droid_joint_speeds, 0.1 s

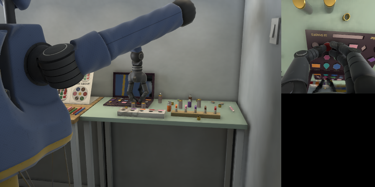R joints 114 29 -117 106 -70 16 58, 750 -123 35, 0 0 -100, -29 96 0, 8, tips 0 -16 177, 15 14 178, -15 14 178. Torso joints 488. Base. Camera -599 -966 459, 83 51 -24, 52 -86 -1

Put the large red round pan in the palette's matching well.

[0.00, 0.00, 0.00, 0.00, 0.00, 0.00, 0.00, 0.95, 0.000, -0.035, 0.010, 0.000, 0.035, 0.005, 0.000, 0.035, 0.005, 0.000, 0.000, 0.000, 0.00]
